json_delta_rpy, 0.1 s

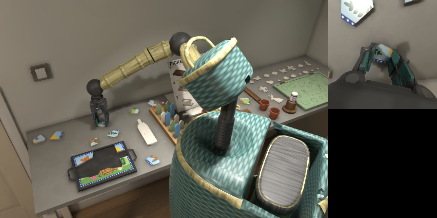R 791 -266 23, 0 0 -100, 88 47 0, 41. Base. Camera -81 582 1057, 38 -68 -63, -87 -48 -1

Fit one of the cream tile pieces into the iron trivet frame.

{"arm": {"position": {"x": -10.8, "y": 6.3, "z": 10.9}, "rotation": {"roll": 0.0, "pitch": 0.0, "yaw": -3.1}, "grip": 0.30}}
